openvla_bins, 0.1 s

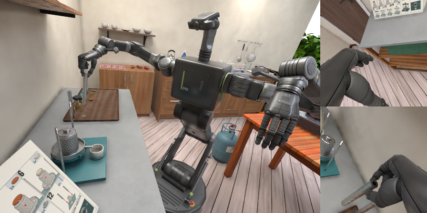R -396 -171 820, -28 95 15, -43 2 -90, 5, tips 16 32 124, 16 61 125, 7 44 66, -10 41 58, -20 38 54. L 321 85 483, -12 90 42, 59 -27 76, 96, tips 15 12 123, 21 -106 124, 4 -106 125, -13 -107 122, -28 -104 102. Base. Camera 535, 13 -90 -42

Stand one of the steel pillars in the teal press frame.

142 129 114 129 127 127 0 128 128 128 128 128 128 128 128 128 128 128 128 128 128 128 128 128 128 128 128 128 255 128 128 128 128 128 128 128 128 128 128 128 128 128 128 128 128 128 128
